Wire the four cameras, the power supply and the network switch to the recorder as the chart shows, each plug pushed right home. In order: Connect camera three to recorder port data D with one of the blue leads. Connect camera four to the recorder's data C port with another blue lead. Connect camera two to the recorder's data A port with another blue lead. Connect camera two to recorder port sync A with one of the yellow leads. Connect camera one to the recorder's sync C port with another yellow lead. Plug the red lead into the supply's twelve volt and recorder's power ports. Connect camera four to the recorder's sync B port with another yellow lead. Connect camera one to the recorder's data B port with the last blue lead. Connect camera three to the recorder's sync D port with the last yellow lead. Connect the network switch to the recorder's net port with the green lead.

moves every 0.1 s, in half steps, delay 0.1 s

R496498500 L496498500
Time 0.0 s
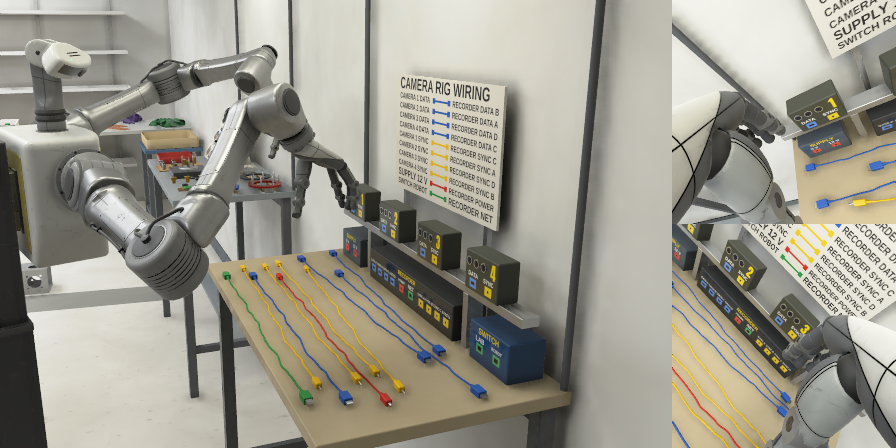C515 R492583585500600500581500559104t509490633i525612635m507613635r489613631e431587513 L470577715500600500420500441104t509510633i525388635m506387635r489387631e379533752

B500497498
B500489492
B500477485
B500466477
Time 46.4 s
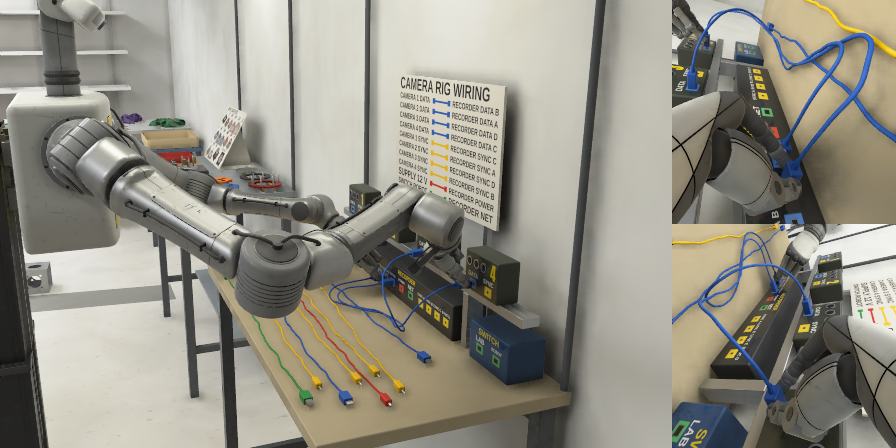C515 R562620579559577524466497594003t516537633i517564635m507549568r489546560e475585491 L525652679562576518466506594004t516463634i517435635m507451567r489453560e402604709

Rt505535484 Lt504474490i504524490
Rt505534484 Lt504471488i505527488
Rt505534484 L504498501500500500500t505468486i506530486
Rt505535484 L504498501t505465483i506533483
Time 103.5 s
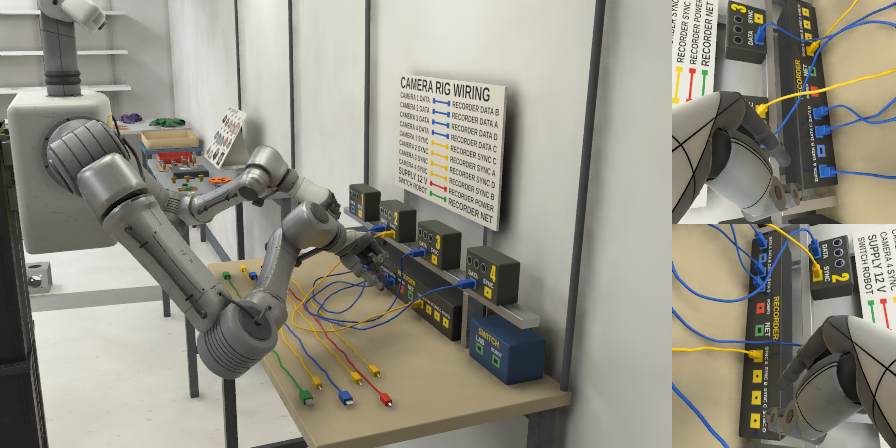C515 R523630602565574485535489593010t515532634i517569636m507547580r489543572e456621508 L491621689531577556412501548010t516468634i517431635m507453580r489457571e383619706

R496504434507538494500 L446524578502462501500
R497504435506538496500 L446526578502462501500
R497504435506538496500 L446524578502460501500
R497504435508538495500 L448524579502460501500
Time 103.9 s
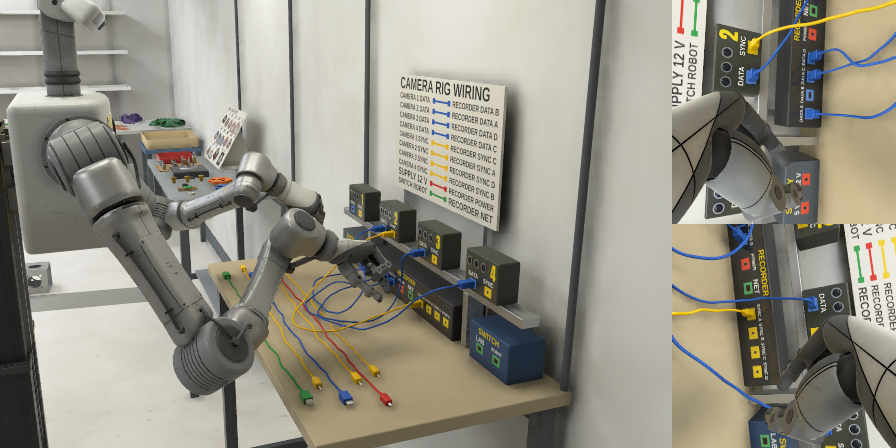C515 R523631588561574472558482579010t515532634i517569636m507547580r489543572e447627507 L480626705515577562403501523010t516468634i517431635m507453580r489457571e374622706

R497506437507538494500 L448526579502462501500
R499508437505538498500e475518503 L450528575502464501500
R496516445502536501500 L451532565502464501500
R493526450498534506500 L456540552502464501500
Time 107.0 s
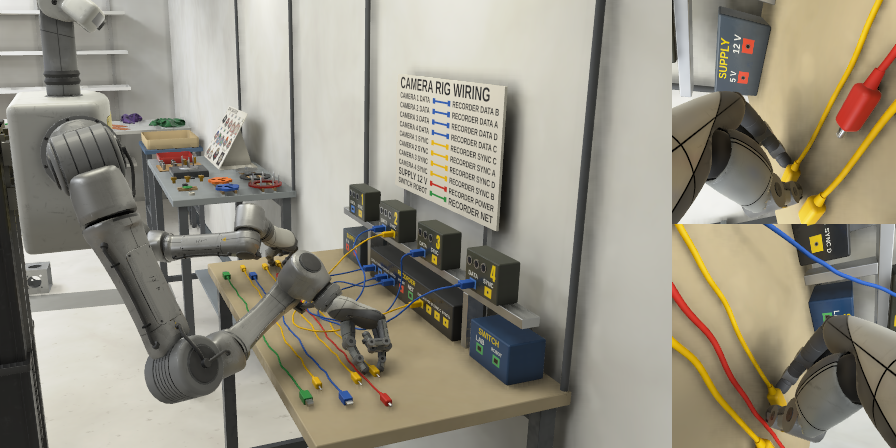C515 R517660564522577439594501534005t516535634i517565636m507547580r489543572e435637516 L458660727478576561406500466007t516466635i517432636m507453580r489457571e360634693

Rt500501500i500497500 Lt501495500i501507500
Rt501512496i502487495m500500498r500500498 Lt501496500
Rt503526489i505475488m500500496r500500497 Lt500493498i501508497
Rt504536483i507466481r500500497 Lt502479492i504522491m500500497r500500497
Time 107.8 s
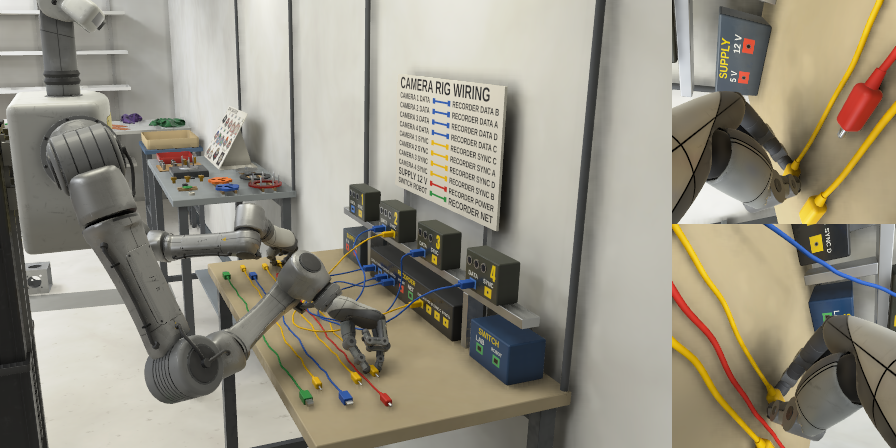C515 R517660564522577439594501534001t516537634i518561635m507548574r489543566e435637516 L458660727478576561406500466000t517460634i517437636m507453576r489457568e360634693

Rt504534483m500500497r500501497 Lt503468485i506533483m500500497r500500497
Rt504534483m500500497r500501497 Lt504467484i507534482m500500497r500499497
Rt504534484m500500497r500501497 Lt504466482i507535480m500500497r500499497
R498496499501498498500t504534484m500500497 L498494499t504465482m500500497r500499497
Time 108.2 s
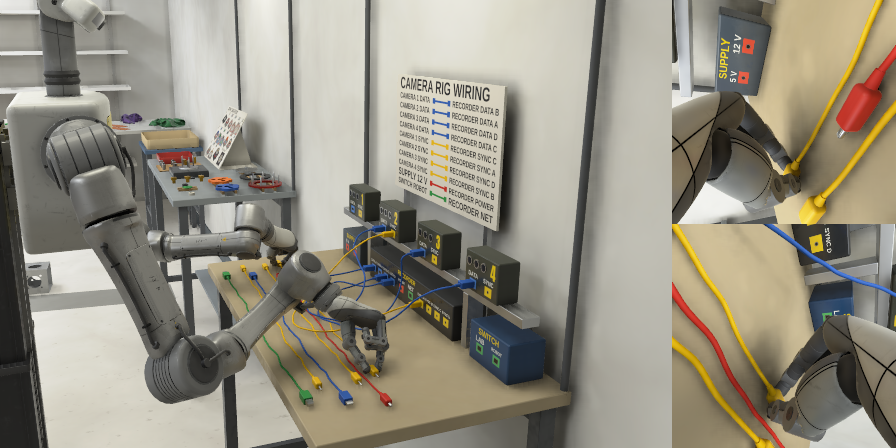C515 R517660564522577439594501534000t517538633i517561635m507548571r489544563e435637516 L458660727478576561406500466000t517460634i517437636m507453572r489456564e360634693

R498490499501494498500t504534484m500500497r500501498 L498486499500506500500t504469485i507532483m500500497r500499497
R500482500500486500500t504534484m500501498 L501474498500514500500t503475490i505525489m500500497
R500470500500478500500t504534484r500502499 L501460498500520500500t501483494i503518493m500499497r500499498
R501460503500472500500t504534484 L503446499500528500500t501484495i503517494r500499499
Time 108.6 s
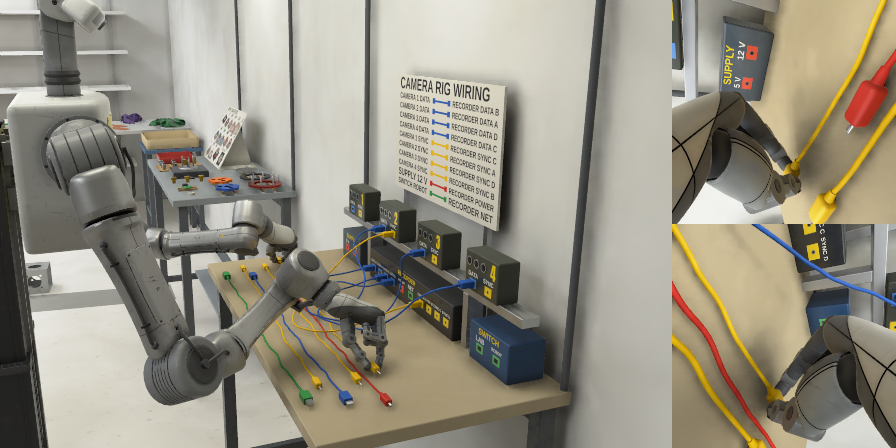C515 R518657565526576441591500541001t516538633i517561635m507548568r489545561e435636514 L458656727482576562404500472000t517461634i517437635m507453569r489455561e358633695

R503454503500466500500t504534484 L503436499500534500500t501484494m500499499r500499499e478466552
R504450506500464500500t504534484 L504432500500536500500t502479492i504520491r500499500e479458559
R503448508502462501500t504534484 L507432498500538500500t502476490i504524489
R506448511502462501500t504534484 L512432496498538499500t503473488i505528487
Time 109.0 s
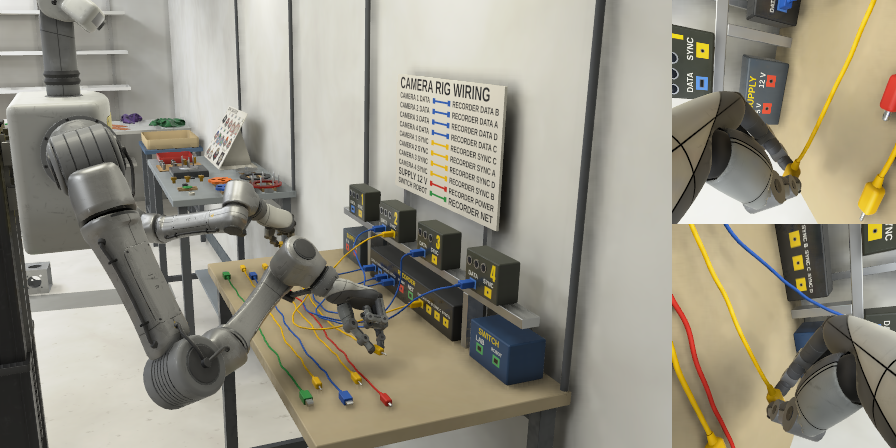C515 R519647567541576450577500564001t516538633i517561635m507549568r489547560e438631503 L460642727499576565400500499000t517461634i520437636m507451567r489453560e353624707

R507450516500462500500t504534484 L515432495498538499500t504470486i503531484
R508452523500462500500t504534484e537462465 L519434495500538500500t504467484i501534481
R509456531502462501500t504534484 L523440490500540500500t504465483i506535481
R511460539502460501500t504534484 L529444486498540499500t505465483
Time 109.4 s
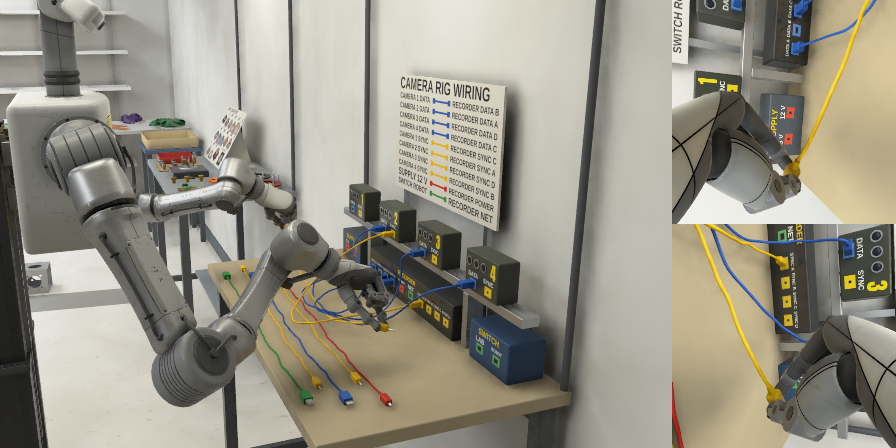C515 R522637572553576463556500583001t516538633i517561635m507549568r489547560e445624496 L465629725517576563404499527000t517460634i518437635m507451567r489453560e352614718

R512466546502460501500t504534484 L534452483498538499500t505465483
R512472552502462501500t504534484 L539462483498538499500t505465483
R513480556502462501500t504534484 L540472479498538499500t505465483
R512484558500462500500t504534484 L541480477498538499500t505465483
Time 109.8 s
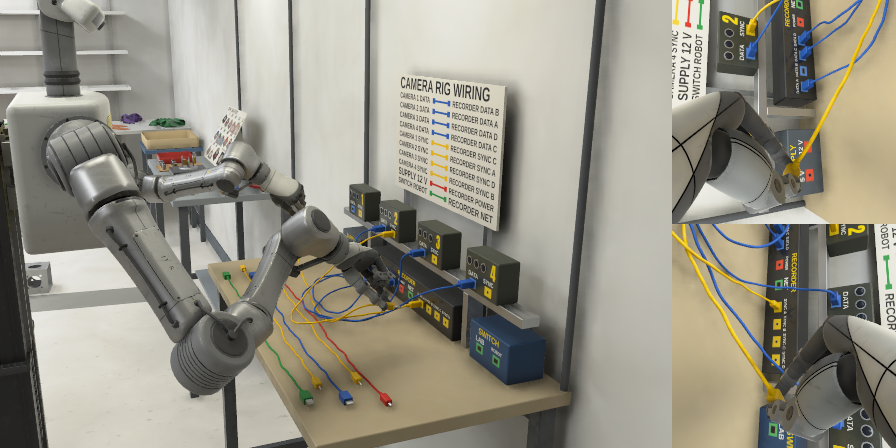C515 R525631584561576479531501595001t516538633i517561635m507549568r489547560e453617495 L474621721533576555415499552000t517461634i517437635m507451567r489453560e355603726

R513488561502460501500t504534484 L542486475498540499500t505465483
R513494561502460501500t504534484 L542490475498540499500t505465482
R514498559502462501500t504534484 L542492475498538499500t505465482
R515506555502464501500t504534484 L542496480498536499500t505465483
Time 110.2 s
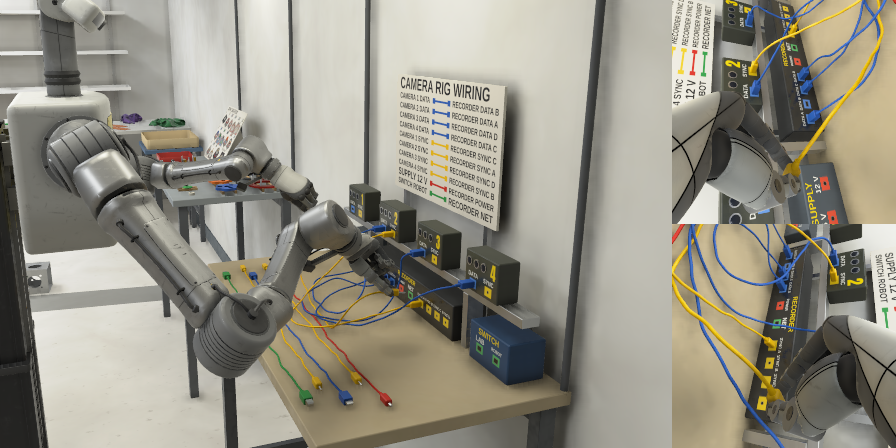C515 R528630597565576497504501600001t516538633i517561635m507549568r489547560e462610497 L484619716547576544432499573000t517460634i517437635m507451567r489453560e360595730

R522516547502468501500t504534484 L543498489498534499500t505466483
R531530538504472501500t504534484 L543498500498530499500t505466483
R539544526504476501500t504534484 L544500508498526499500t505466483
R544556519504478501500t504534484 L545502515496522499500t505466483
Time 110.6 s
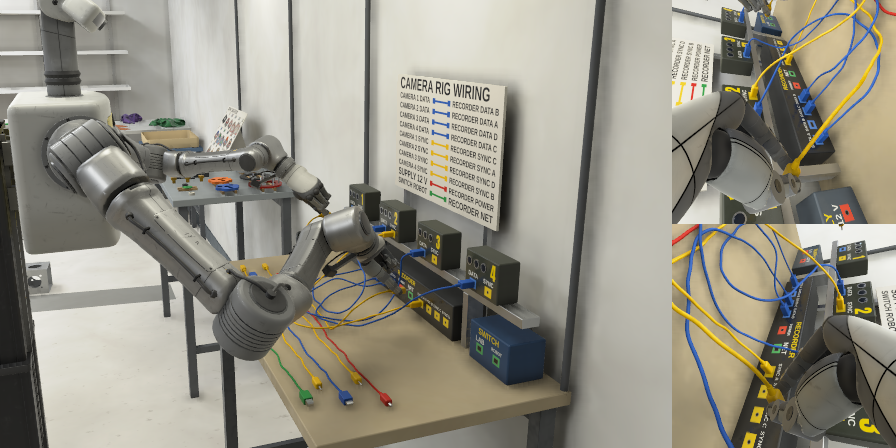C515 R533635606564577509486500599001t516538633i517561635m507549568r489547560e467606499 L492620715555577534448500585000t517460634i517437635m507451567r489453560e366589733

R547560516504480501500t504534484 L546502520496520499500t505466483
R544558513504484501500t504534484 L542500518497518497500t505466483
R541552511503486499500t504534484 L537500514499516497500t505466483
R531540508503488499500t504534484 L528498511498512499500t504468485i506532483
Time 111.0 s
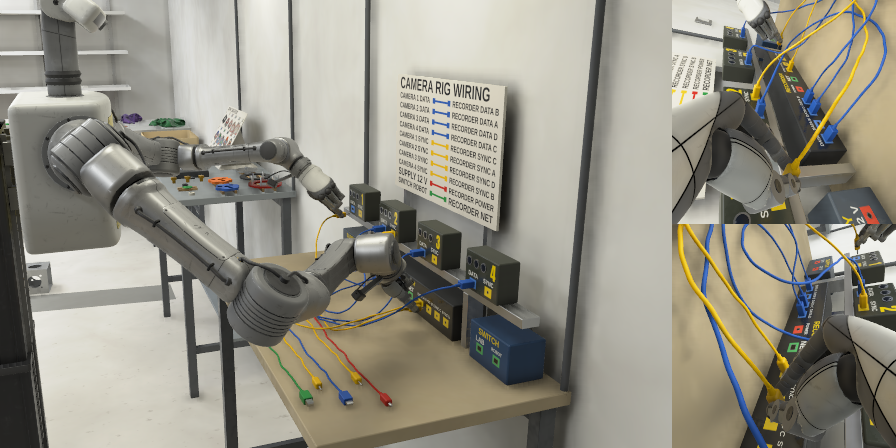C515 R543649611561577520471498596001t516538633i517561635m507549568r489547560e473601505 L503621719560576523461502592000t517460634i517437635m507451567r489453560e377584733

R520526503502492501500t504534484 L519496507500508500500t503476490i504525489
R510514502t504534484 L507498503500506500500t502482494i503519493m500499499r500500499
Rt504534484 Lt502485495i502517494
Rt504534484 L498498499m499500500
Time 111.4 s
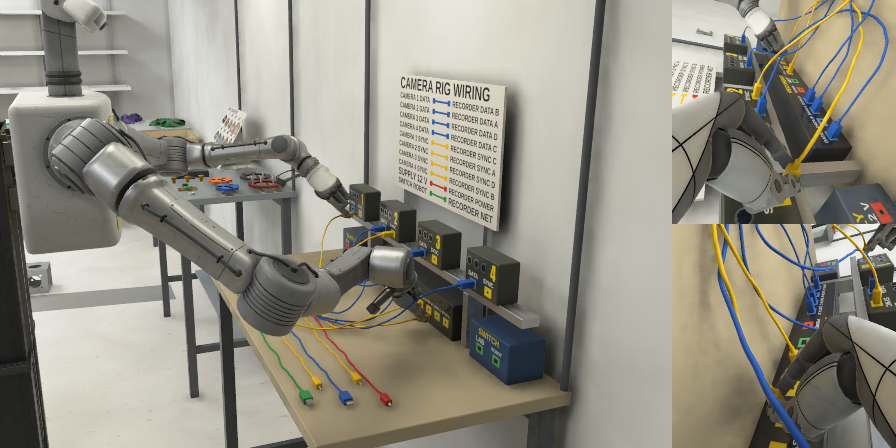C515 R547653612560577523468497595001t516538633i517561635m507549568r489547560e475599507 L506621720561576520466503594001t517461634i518437636m507451567r489453559e381583732

Rt504534484 Lt502484494m500501501r500500501
Rt504534484
Rt504534484
Rt504534484
Rt504534484
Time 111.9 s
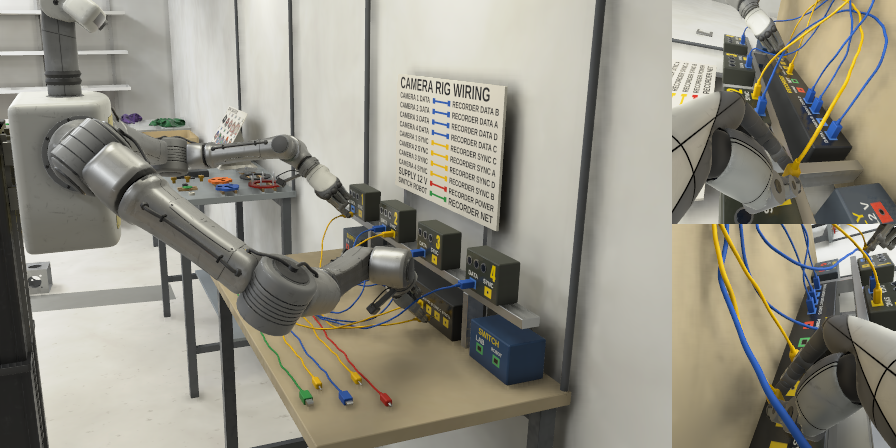C515 R547653612560577522468497595001t516538633i517561635m507549568r489547560e475599507 L506621720561576520466503594001t517461634i517437636m507452567r489453560e381583732

Rt504534484
Rt504534484
R499498497501498498500t504534484 L500496500500498500500
R501498498503496499500t504534484 L502496501
R504498501502496501500t504534484 L504496501498498499500
R506498502502496501500t504534484 L507496503498498499500
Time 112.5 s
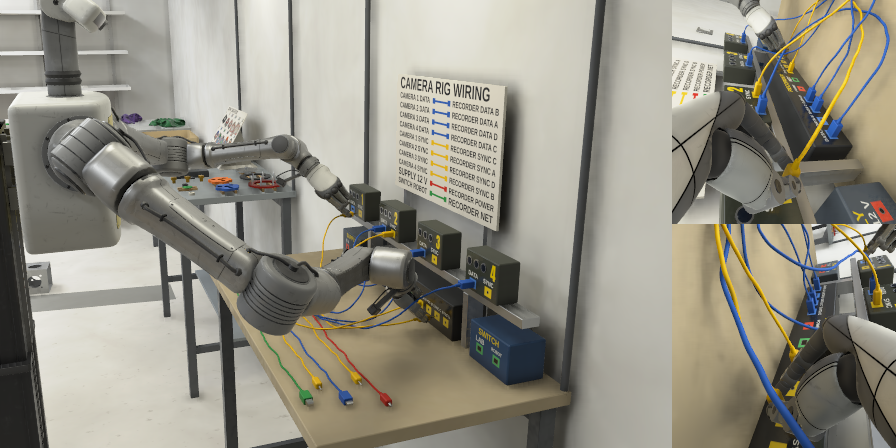C515 R547653612560576524466496594001t516538633i517561635m507549568r489547560e476598507 L506621720561576520465503594001t517461634i517437636m507452567r489453560e382583731

R507498503t504534484 L509498504
R510496502t504534484 L510498502
R507496503t504534484 L508496501
R506498502t504534484 L508496501t503481493i503521491
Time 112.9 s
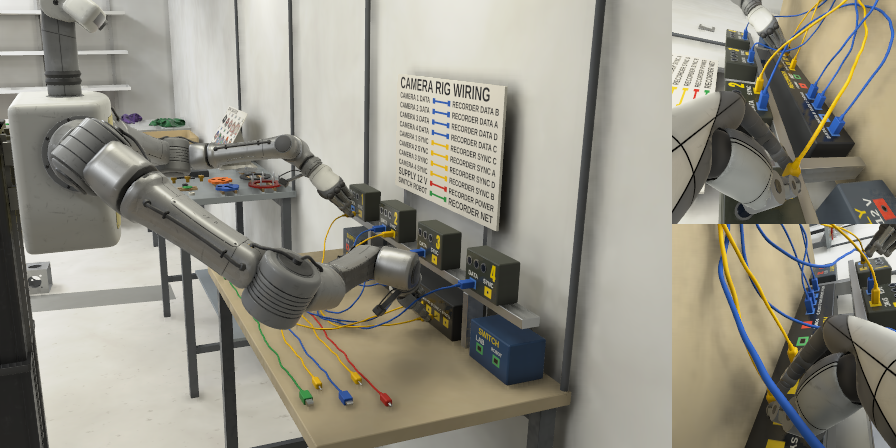C515 R549652613560576526465496594001t516538633i517561635m507549568r489547560e477597509 L508621721561577520464504593000t517461634i517436636m507452567r489453560e384584731

Rt504534484 Lt503477491i504525489
Rt504534484 Lt504474489i506528487
Rt504534484 Lt504470487i506531485
Rt504534484 Lt505467484i507534482
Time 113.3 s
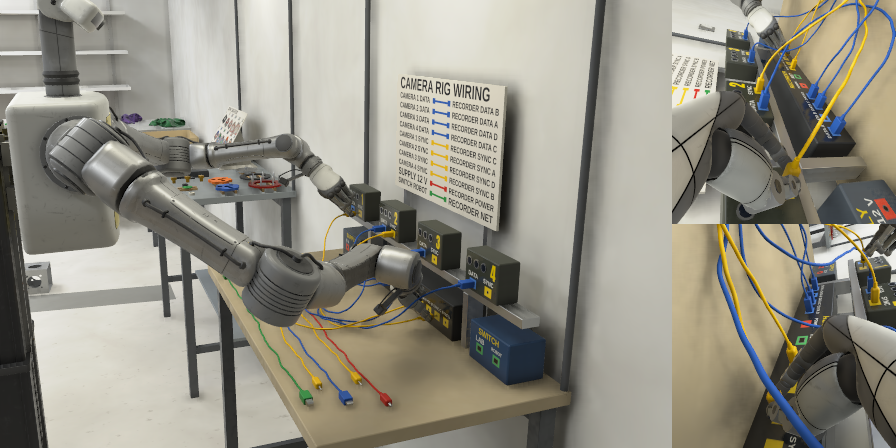C515 R549653613559576525465496594001t516538633i517561635m507549568r489547560e477597509 L508620721561577520464504593000t517461634i518437636m507452567r489453560e384584731

Rt504534484 Lt505466483i507535481
Rt504534484 Lt505466483
Rt504534484 L504498501t505466484
Rt504534484 L500498500t505467484
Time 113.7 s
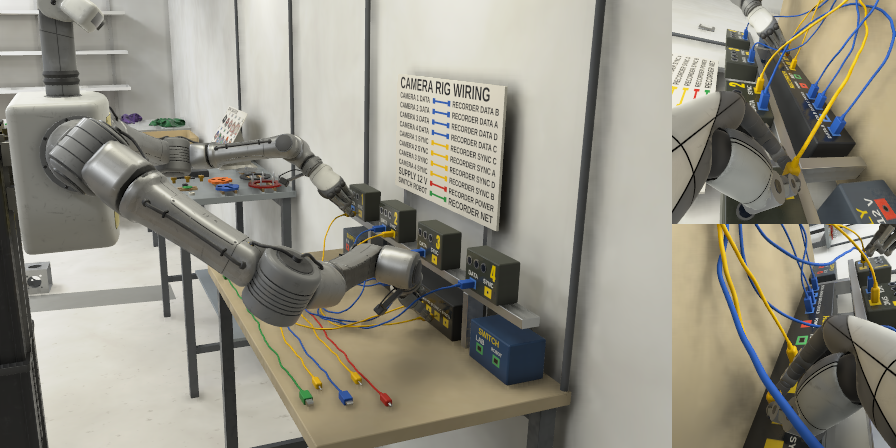C515 R549653613559576525465496594001t516538633i517561635m507549568r489547560e477597509 L508620721561577520464504593000t517460633i517437635m507452567r489453560e384584731

Rt504534484 L494498498t505467483i507536480
Rt504534484 L491498495t505466483
Rt504534484 L490498494t504470486i506532483
Rt504534484 L490496494t503478491i504525489m500499499r500500499
